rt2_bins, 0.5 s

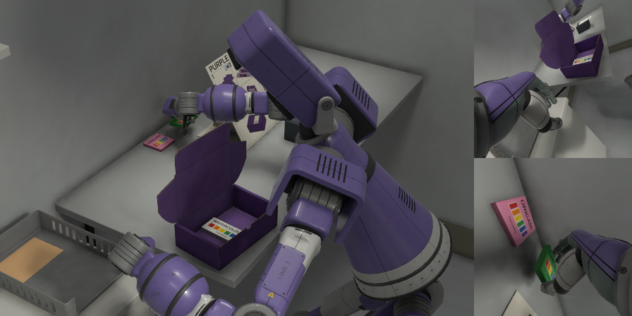R 591 -593 61, -17 -69 -70, 96 -28 5, 51, tips 15 12 124, 21 80 125, 4 77 125, -13 72 121. L 435 254 144, 4 -17 -98, -26 95 -17, 30, tips 15 -24 124, 21 -70 125, 4 -70 125, -13 -70 121. Base. Camera -26 1448 1273, 17 -82 -54, -98 -21 0

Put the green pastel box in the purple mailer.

0 129 174 147 129 130 195 158 128 128 128 128 128 128 128 128 128 128 128 128 128 128 128 128 128 128 174 128 128 128 128 128 128 128 128 128 128 128 128 128 128 128
